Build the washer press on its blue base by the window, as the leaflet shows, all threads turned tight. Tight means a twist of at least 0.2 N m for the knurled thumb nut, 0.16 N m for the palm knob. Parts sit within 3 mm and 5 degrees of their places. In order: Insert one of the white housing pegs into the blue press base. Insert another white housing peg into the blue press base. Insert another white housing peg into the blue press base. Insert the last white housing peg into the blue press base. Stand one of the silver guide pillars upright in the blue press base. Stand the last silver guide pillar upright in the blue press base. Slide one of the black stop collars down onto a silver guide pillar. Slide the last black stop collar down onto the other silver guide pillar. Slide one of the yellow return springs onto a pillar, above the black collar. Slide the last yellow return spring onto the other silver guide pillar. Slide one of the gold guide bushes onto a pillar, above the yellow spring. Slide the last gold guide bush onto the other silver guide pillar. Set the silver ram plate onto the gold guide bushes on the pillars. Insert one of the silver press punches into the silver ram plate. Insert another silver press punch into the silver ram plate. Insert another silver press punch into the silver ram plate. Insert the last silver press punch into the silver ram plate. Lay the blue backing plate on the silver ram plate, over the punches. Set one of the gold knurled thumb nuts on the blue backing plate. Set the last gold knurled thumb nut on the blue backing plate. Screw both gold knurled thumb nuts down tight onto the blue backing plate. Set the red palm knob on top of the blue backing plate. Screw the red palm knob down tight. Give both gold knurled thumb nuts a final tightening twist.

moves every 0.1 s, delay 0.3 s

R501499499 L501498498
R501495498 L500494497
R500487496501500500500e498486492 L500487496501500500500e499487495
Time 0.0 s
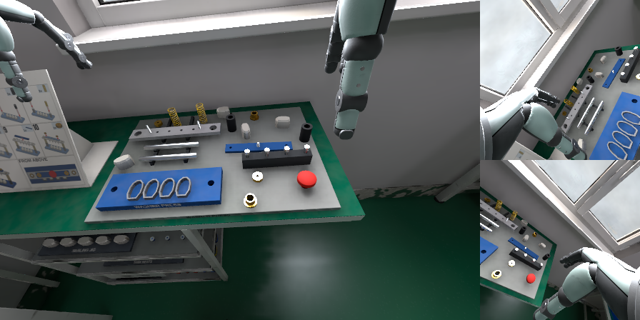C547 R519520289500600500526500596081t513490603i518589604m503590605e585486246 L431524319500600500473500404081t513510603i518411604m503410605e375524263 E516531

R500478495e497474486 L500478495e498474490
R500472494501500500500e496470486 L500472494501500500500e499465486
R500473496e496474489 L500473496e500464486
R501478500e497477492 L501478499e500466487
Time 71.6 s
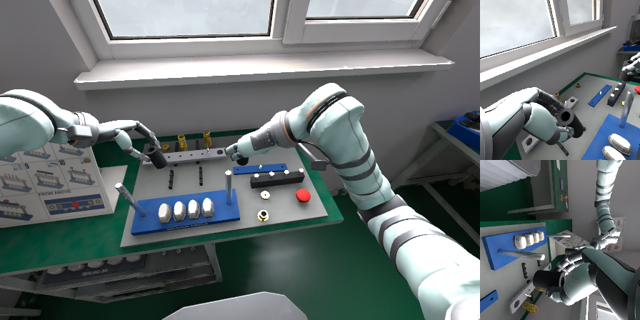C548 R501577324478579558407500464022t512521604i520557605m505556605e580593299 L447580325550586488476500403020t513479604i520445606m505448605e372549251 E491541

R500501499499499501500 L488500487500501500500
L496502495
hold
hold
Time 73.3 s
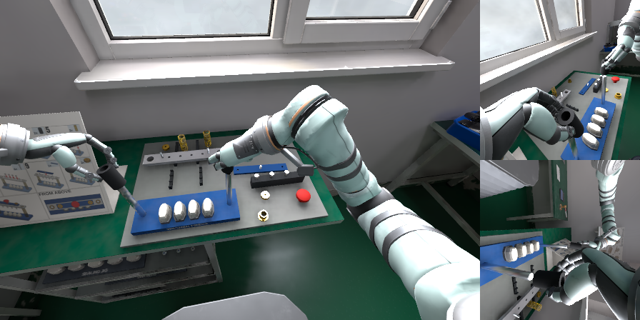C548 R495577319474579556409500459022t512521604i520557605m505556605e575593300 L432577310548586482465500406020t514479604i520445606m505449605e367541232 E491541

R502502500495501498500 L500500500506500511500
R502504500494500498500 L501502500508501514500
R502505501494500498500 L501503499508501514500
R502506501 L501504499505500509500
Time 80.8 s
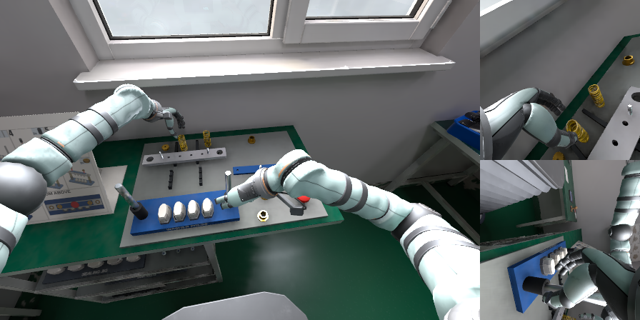C548 R498609314478585549409500460042t512512605i520566605m506566606e596592291 L447610380521598497487500401042t513488605i520434606m505434605e409564289 E491541

R500493499
R500485500
R499470501
R498455503
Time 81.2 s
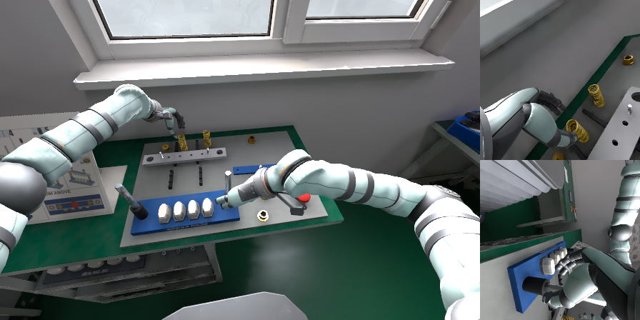C548 R498609313478585548409499459042t512512605i520566605m506566606e599584294 L447610380521598497487500401042t513488605i520434606m505434605e409564289 E491541

R496445507
R494442512
R491443521498504499500
R488448530496511499500
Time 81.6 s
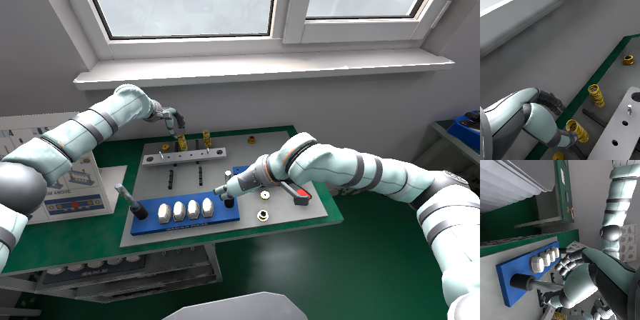C548 R498596315478585548409499459042t513512605i520566605m506566606e598575300 L447610380521598497487500401042t513488605i520434606m505434605e409564289 E491541

R483460541491522498500e469467519
R479474550487533498500e461471518
R478490555485539499500e459478515
R478504557484541501500
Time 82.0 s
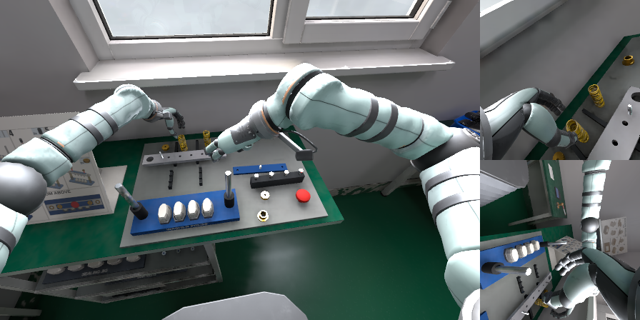C548 R494572324483587547406499467042t513512605i520566605m506566606e591556309 L447610380521598497487500401042t513488605i520434606m505434605e409564289 E491541

R479516556485541504500
R481525554486541506500
R483533551487542509500
R485539548489542511500
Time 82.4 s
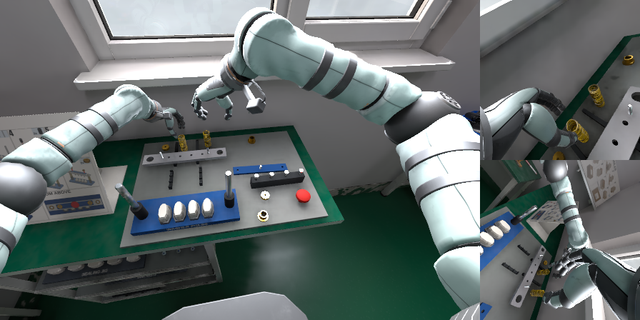C548 R485567347506596527402500521042t513512605i520566605m506566606e574545315 L447610380521598497488500401042t513488605i520434606m505434605e410564289 E491541

R487544544491541513500
R489547539493540514500
R491549532495535513500
R493548525498528511500
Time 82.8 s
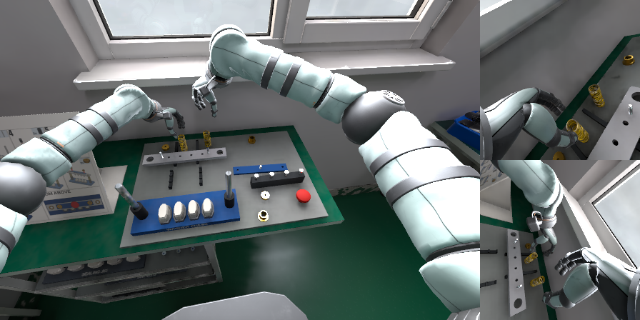C548 R477581370503600501434501575042t513512605i520566605m506566606e556548317 L447610380521598497488500401042t513488605i520434606m505434605e410564289 E491541

R496541515500517506500
R499530507501507502500
R501518502
R501507499
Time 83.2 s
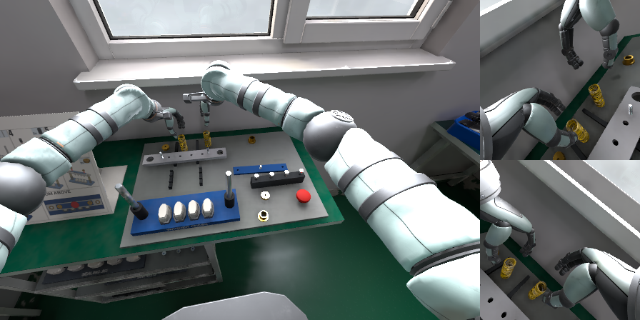C548 R472601385482598495480502598042t513512605i520566605m506566606e541557314 L448610380521598497488500401042t513488605i520434606m505434605e410564289 E491541

hold
hold
hold
R502499498
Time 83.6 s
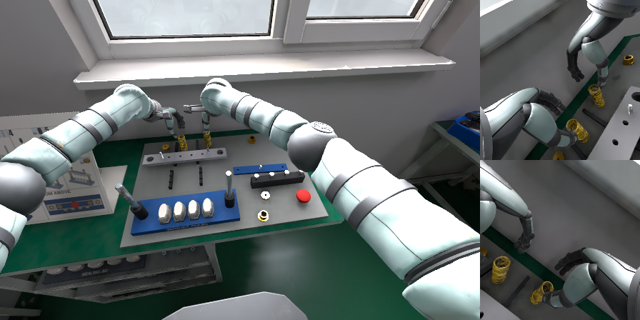C548 R471610388480598496487501599042t513512605i520566605m506566606e535561312 L448610380521598497487500401042t513488605i520434606m505434605e410564289 E491541

hold
hold
hold
hold
hold
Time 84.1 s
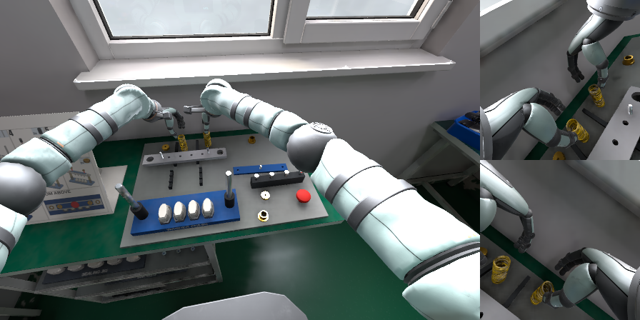C548 R471610388480598497486501599042t513512605i520566605m506566606e535561312 L448610380521598497487500401042t513488605i520434606m505434605e410564289 E491541

R502498496
hold
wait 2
R501500497t500505500i500495500m500495500 L501501498500500501500t500495500i500505500m500505500
R502503496 L502505498
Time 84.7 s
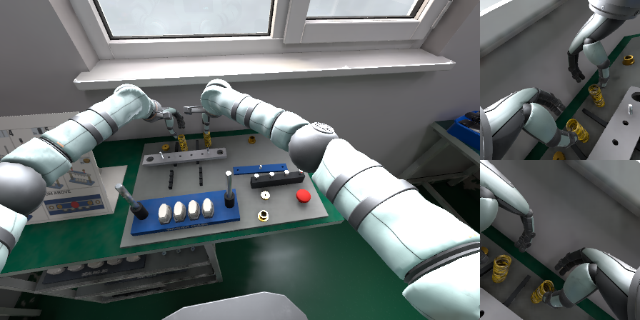C548 R471610387480598497486501599042t513512605i520566605m506566606e536561312 L447610380521598497487500401042t513488605i520434606m505434605e410564289 E491541

R502509496500500501500t500505500i500495500m500494500 L502510498t500495500i500506500m500505500
R502514496t500505500i500495500m500494500 L502514498t500495500i500506500m500505500
R501515496t500505500i500495500m500494500 L502515499t500495500i500506500m500505500
R501512497t500505500i500495500m500494500 L501513499t499495500i500506500m500505500
R502507498t500505500i500495500m500494500 L501506498t499495500i500506500m500505500
